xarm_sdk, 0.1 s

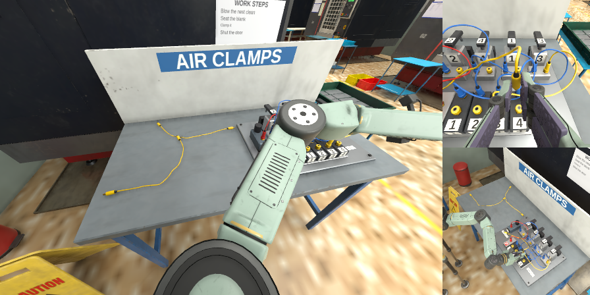R 650 -532 183, 86 8 -51, 11 -99 2, 12. Base. Head -4 44. Camera 238 -6 492, 72 -5 -69, -7 -100 0
arm.set_servo_cartesian([650.1, -532.3, 183.1, 177.7, -59.5, 8.4])
arm.set_gripper_position(87)
base.move(0.0, 0.0, 0.0)
head.move(-3.9, 43.9)

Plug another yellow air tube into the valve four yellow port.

arm.set_servo_cartesian([653.5, -541.5, 163.1, 180.6, -59.8, 4.8])
arm.set_gripper_position(0)
base.move(0.0, 0.1, 0.0)
